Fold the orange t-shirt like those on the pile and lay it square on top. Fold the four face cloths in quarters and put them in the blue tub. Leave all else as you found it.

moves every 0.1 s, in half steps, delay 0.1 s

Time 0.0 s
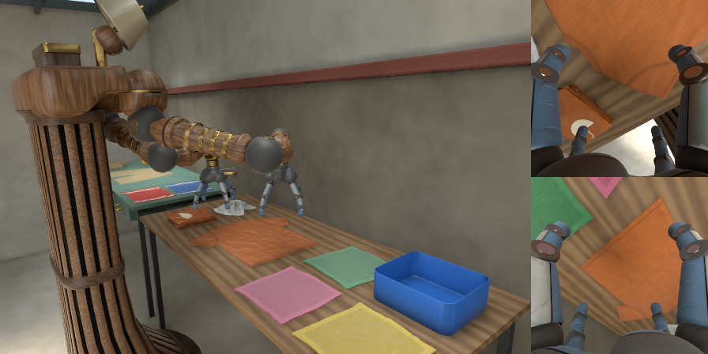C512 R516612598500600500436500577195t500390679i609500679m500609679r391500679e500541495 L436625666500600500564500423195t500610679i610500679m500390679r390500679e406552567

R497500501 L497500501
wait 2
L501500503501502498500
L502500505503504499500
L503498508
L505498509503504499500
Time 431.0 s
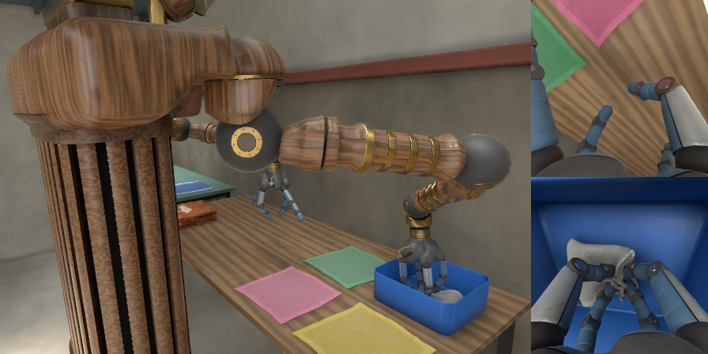C512 R623656498508599489517510598015t500480676i515499674m502515674r484501674e606536415 L508615581500600500423500436045t500532679i646500658m500468679r354500657e411530614

R497498501505500504500t500510495i489501493m498489494r512499493
R497498501t500499500i503501500m498503501r499499500
R498498499504502502500t500493502i512501504m498512504r489499504
R497498501504502502500t500493503i513501505m498513505r488498505
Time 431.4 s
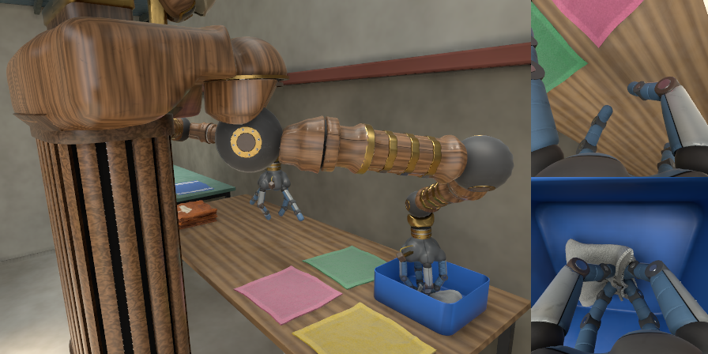C512 R623655499506599491517508598017t500479676i515499674m502515674r484502675e606537414 L508615581500600500423500436045t500532679i646500658m500468679r354500657e411530614

R497498501505500503500t500491503i515501505m498516505r485498505
R497496501505500503500i508500502m499508502r488498503
R497496501504500502500t500495500i506500500m500506500r487499501
R497496501504500502500t500499499i501500499m500500499r492499500
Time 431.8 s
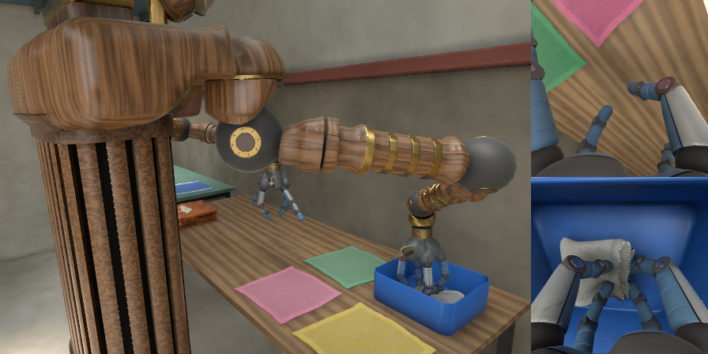C512 R622655499504600494518505598042t500469680i530500679m500531679r469500680e606537411 L508615581500600500423500436045t500532679i646500658m500468679r354500657e411530614

R497498501505500503500t500496500i504500500m500504500r495500500
R497498501505500504500t500498500i503500500m500502500r501501499
R497498501503500504500t500494500i506500500m500506500r500501499
R497496501504500502500t500498499i503500500m500503500r501501499
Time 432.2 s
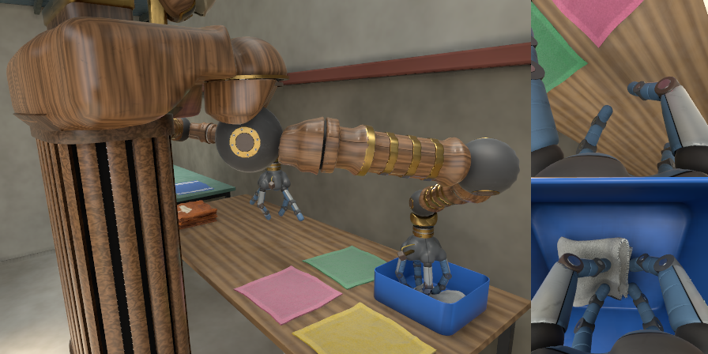C512 R622654500502600497517502598048t500466679i534500679m500534679r462499679e606538409 L508615581500600500423500436045t500532679i646500658m500468679r354500657e411530614

R497496501504500502500t500494500i506500500m500506500r496500500
R497496501504500502500
R497488501
R498478499502500501500e503484499
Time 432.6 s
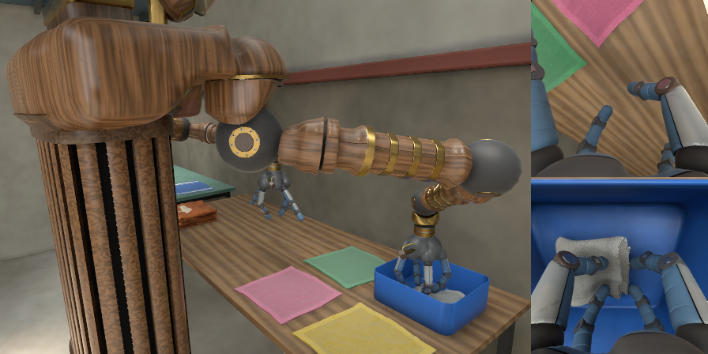C512 R622653500500600499517500598059t500460679i539500679m500539679r461500679e605538408 L508615581500600500423500436045t500532679i646500658m500468679r354500657e411530614

R498470499e504476497
R497464501
R497460501
R497456501
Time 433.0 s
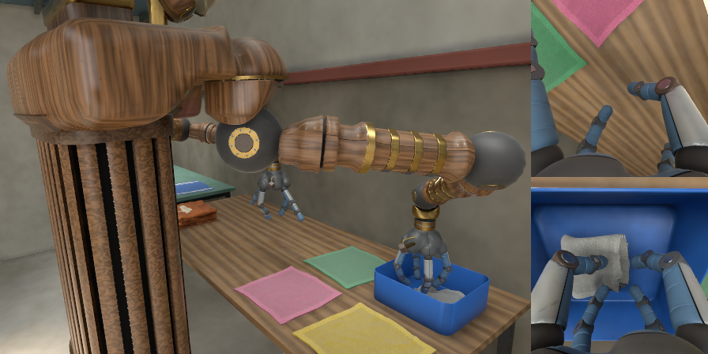C512 R621647501500600500517500598062t500459679i541500679m500540679r459500679e606534407 L508615581500600500423500436045t500532679i646500658m500468679r354500657e411530614

R495454502
R494452504e503470504
R489452504e503464504
R486452506
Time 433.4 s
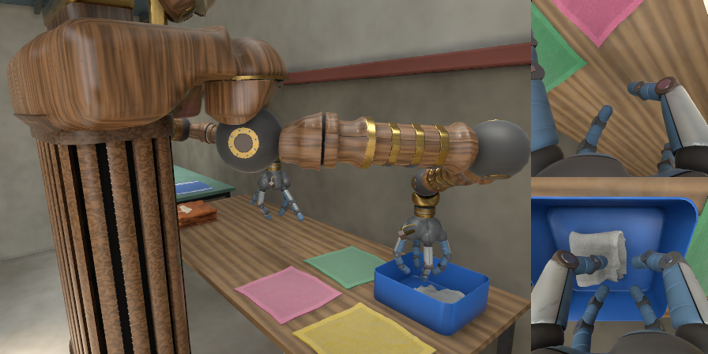C512 R621637501500600500517500598062t500459679i541500679m500540679r459500679e607528405 L508615581500600500423500436045t500532679i646500658m500468679r354500657e411530614

R483454507
R482456509
R481462506
R480466508
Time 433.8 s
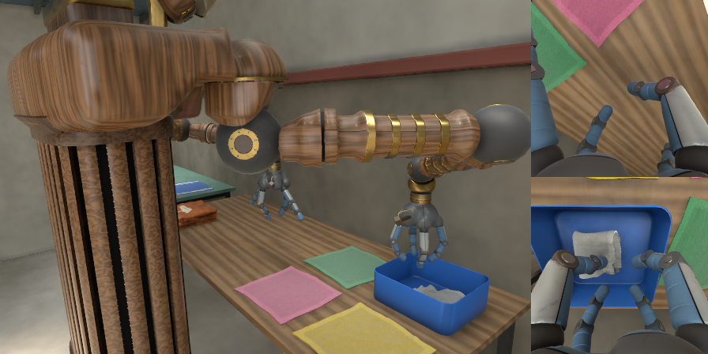C512 R618627503500600500517500598062t500459679i541500679m500540679r459500679e607522405 L508615581500600500423500436045t500532679i646500658m500468679r354500657e411530614

R484472506
R487480505
R492488503
hold
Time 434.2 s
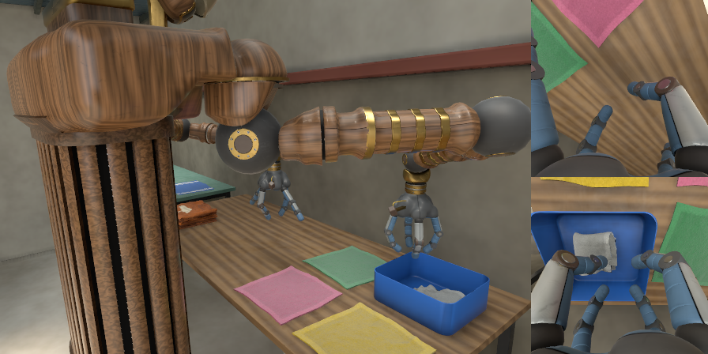C512 R614620505500600500517500598062t500459679i541500679m500540679r459500679e607519405 L508615581500600500423500436045t500532679i646500658m500468679r354500657e411530614

hold
hold
Lt500504501i498500501m500496501r502500501
Lt500522506i490500508m500477505r510500508
Lt500545506i478500515m500450506r523500515
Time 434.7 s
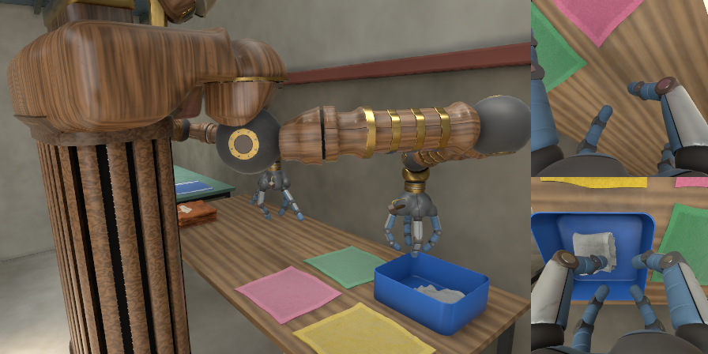C512 R614620505500600500517500598062t500459679i541500679m500540679r459500679e607518406 L508615581500600500423500436046t500533679i645500658m500468679r354500658e411530614

Lt500564501i470500518m500434500r530500518
Lt500555494i473500514m500442494r527500514
Lt500534493i483500508m500465493
Lt500515495
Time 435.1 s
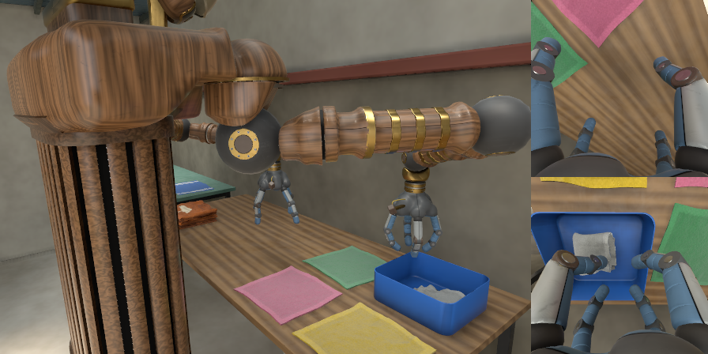C512 R614620505500600500517500598062t500459679i541500679m500540679r459500679e607518406 L508615581500600500423500436170t500596683i617500676m500406683r383500676e411530614

hold
hold
Lt500499500
R496500500t500502500i499500500m500499500r501500500 Lt500496500i497500500m500502499r503500500
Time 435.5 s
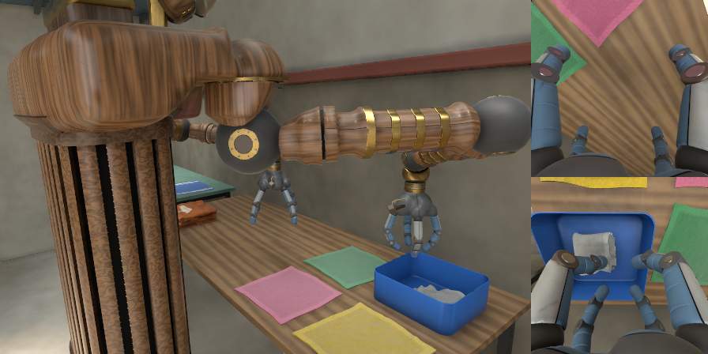C512 R614620505500600500517500598062t500459679i541500679m500540679r459500679e607518405 L508615581500600500423500436195t500611679i610500679m500391679r390500678e411530614

R492500503t500507498i491500497m500492497r509500497e500492509 L501502498500502500500
R489500504t500504500i496500500m500496500r504500500e500492509 L505504498500504500500t500496500i496500500m500503500r505500500
R488500505t500504498i494500498m500494498r506500498 L505504498500506500500t500496501i495500502m500505502r506500502
R486502506t500499501i502500502m500503502r498500502 L505504498500506500500t500500501i499500500m500502500r502500500
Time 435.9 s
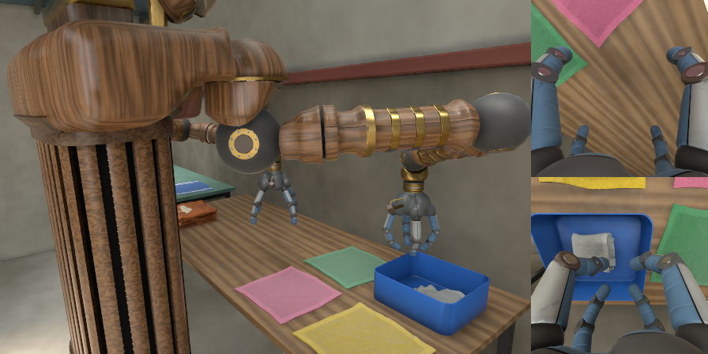C512 R613619506500600500518500598052t500464678i535500677m500536677r464500678e607517406 L509615581500600500422500437193t500606679i607500679m500393679r393500679e412530614

R485500508500502500500t500502500i498500500m500499500r502500500 L507504499500506500500t500497500i496500500m500504500r504500500
R483500507t500508497i489500496m500490496r511500496 L508506497500506500500i498500499r503500499
R482502509t500501500i499500500m500499500r501500500 L508506497501506498500i497500499m500504499r504500499
R480502508t500498501i503500501m500502501r498500501 L508506497501508498500t500497500i497500500m500504500r505500500
